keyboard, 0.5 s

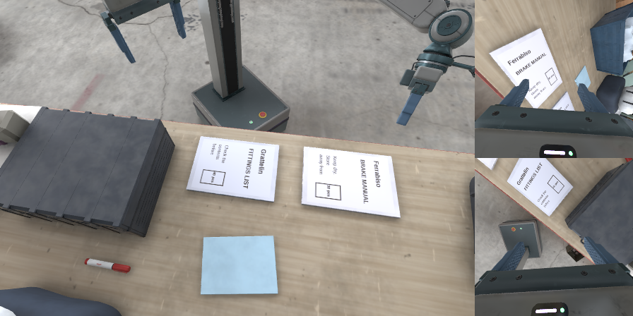R -186 317 440, 0 100 0, -81 0 -58, 110. L 400 513 369, -29 73 -62, -53 -66 -53, 90. Camera 1433, -4 89 46, 100 5 0

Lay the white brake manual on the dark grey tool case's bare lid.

L> a46 r11 s46 k7 q10 j12
